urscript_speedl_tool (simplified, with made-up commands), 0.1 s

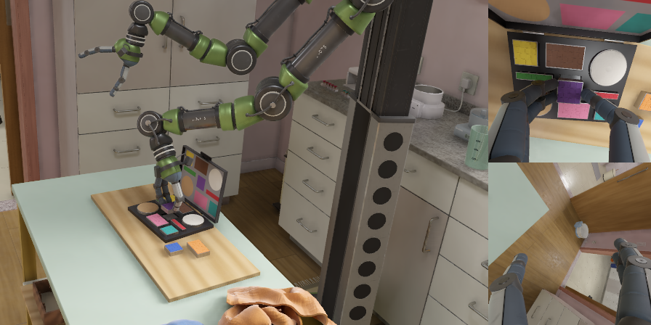R -413 531 1766, -76 64 -14, -65 -75 11, 126, tips 0 -75 146, 12 74 147, -12 74 147. L -142 809 1461, 8 100 6, 62 -1 -78, 34, tips 0 26 145, 12 -25 147, -12 -25 146. Camera 871, 4 41 91, 100 -9 0

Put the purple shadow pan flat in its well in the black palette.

right: speedl(in_tool([0.000, 0.000, 0.000, 0.00, 0.00, 0.00]), a=5)
right: rq_move(0)
right: set_thumb([0.000, 0.000, 0.000])
right: set_index([0.000, 0.000, 0.000])
right: set_middle([0.000, 0.000, 0.000])
left: speedl(in_tool([0.000, 0.000, 0.000, 0.00, 0.00, 0.00]), a=5)
left: rq_move(216)
left: set_thumb([0.000, 0.000, 0.000])
left: set_index([0.000, 0.000, 0.000])
left: set_middle([0.000, 0.000, 0.000])
